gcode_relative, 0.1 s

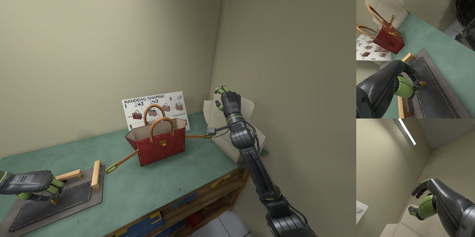R 614 -249 1168, 99 0 -17, 17 1 99, 30, tips 15 24 124, 24 69 125, 6 70 125, -10 40 66, -21 39 59. L 391 451 883, 9 5 -99, -34 94 1, 11, tips 16 -37 122, 23 -62 124, 6 -64 124, -10 -40 65, -22 -39 58. Base. Camera 111 -8 1371, 85 -9 -52, -11 -99 0

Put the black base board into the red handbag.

T1 G91 G1 X-0.3 Y-0.2 Z0.1 A0.0 B0.0 C0.0 S30.4
T2 G91 G1 X0.0 Y0.0 Z-7.0 A0.0 B0.0 C0.0 S4.1
T2 M100 (thumb) 1.0 -9.8 -3.4
T2 M100 (index) 0.0 4.5 -2.3
T2 M100 (middle) 0.0 4.5 -2.3
T2 M100 (ring) 0.0 -1.0 -2.2
T2 M100 (little) 0.9 0.0 -2.2
